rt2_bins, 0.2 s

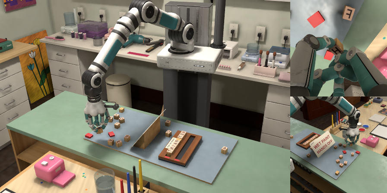R 664 -226 84, 0 0 -100, 76 -65 0, 18, tips 0 -25 147, -14 4 119, 7 11 148, -7 11 148, 20 7 92. Base. Camera 1795 496 927, -82 -34 -46, -37 93 -4

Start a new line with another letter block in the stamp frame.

0 116 161 151 129 130 109 250 128 128 128 128 128 128 128 128 128 128 128 128 128 128 128 128 128 128
